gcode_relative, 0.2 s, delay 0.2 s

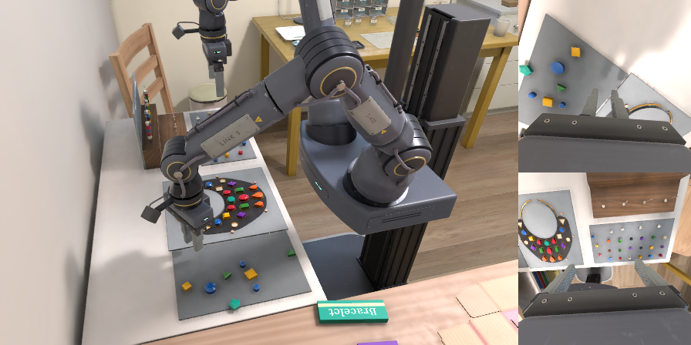R 408 -178 1034, 0 0 -100, 0 -100 0, 110. L 540 217 851, -1 -1 -100, 50 -87 0, 23. Camera 555 830 1497, -21 -77 -61, -97 26 0

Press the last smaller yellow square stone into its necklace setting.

T1 G91 G1 X0.0 Y0.4 Z0.0
T2 G91 G1 X6.8 Y24.7 Z-0.6 A-0.2 B0.2 C-0.6 S23.2
